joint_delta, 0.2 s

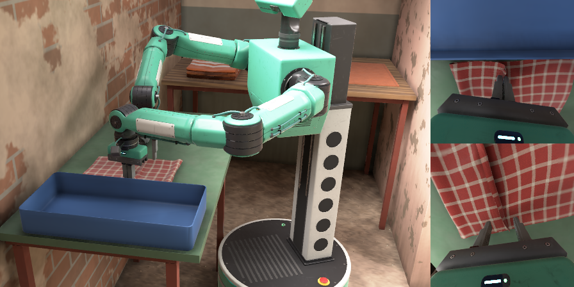R joints 104 3 -111 81 -73 72 8, 589 85 34, 1 0 -100, 91 -42 0, 50. L joints 91 41 -94 86 -90 87 100, 662 255 30, -1 1 -100, 82 -58 -1, 2. Torso joints 523. Base. Camera 755 1556 731, -25 -88 -41, -96 26 2

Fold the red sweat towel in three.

R501503504484505510482500 L505485504476506507491537 B500500500
